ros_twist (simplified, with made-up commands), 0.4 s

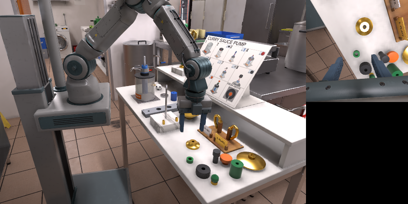R 469 -324 128, -1 1 -100, 99 -12 -1, 63. Base. Camera 211 -935 527, 17 90 -41, 98 -18 0

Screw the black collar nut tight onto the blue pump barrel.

twist: {linear: {x: 0.024, y: -0.184, z: -0.129}, angular: {x: -0.01, y: -0.01, z: 0.33}}
gripper: {position: 0.063}
cmd_vel: {linear: {x: 0.000, y: 0.000}, angular: {z: 0.000}}
